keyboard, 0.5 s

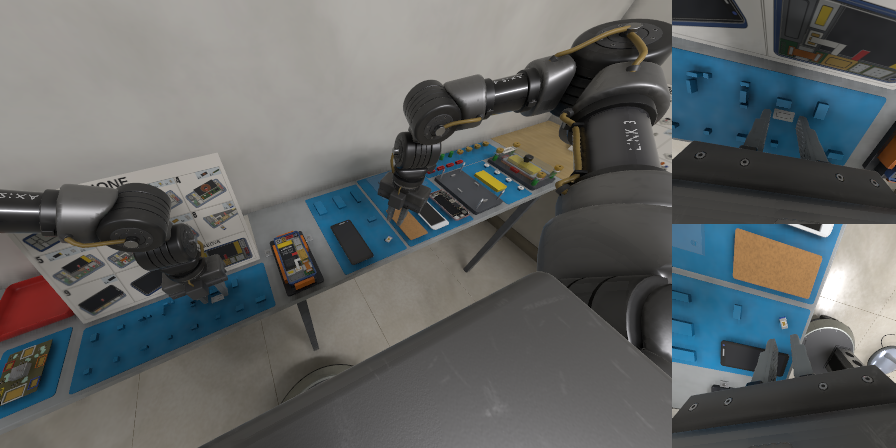R 162 459 405, 0 100 0, 80 0 -60, 19. L -303 540 224, -1 100 -1, 91 2 42, 36. Base. Camera 563, 0 77 64, 100 0 0

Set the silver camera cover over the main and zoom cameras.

L> a1 f9 e1 x6
